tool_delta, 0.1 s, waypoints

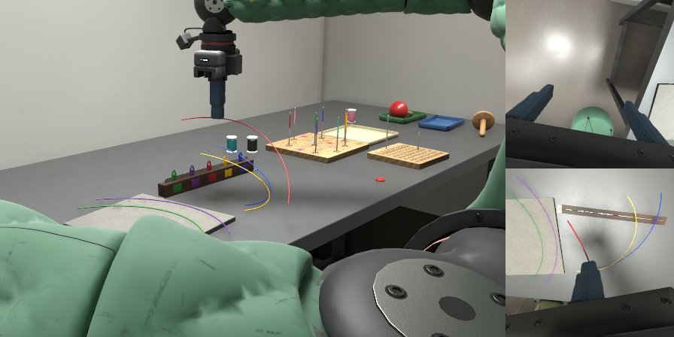R -67 223 1160, -1 100 0, 38 0 93, 0. L -471 229 824, 0 100 0, 72 0 70, 110. Camera 398, 0 28 96, 100 -1 0

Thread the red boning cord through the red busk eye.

R461559570500500523500 L500501500
